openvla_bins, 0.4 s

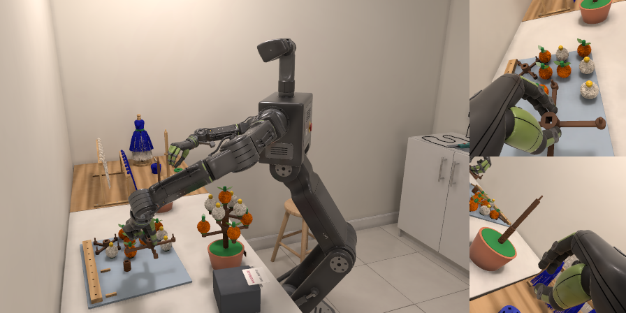R -284 35 1866, -42 88 -20, -41 -38 -83, 20, tips 15 29 124, 24 64 126, 7 65 125, -10 40 66, -22 39 60. L -262 260 1239, 25 83 50, 72 19 -67, 18, tips 15 -29 124, 24 -61 125, 7 -64 125, -10 -41 57, -22 -41 52. Base. Camera 721, -1 -96 -29

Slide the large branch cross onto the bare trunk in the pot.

128 128 128 128 128 128 53 128 128 128 128 128 128 128 128 128 128 128 128 128 128 128 104 84 179 129 130 129 9 128 127 128 128 128 128 128 128 128 127 126 127 128 127 127 128 128 128
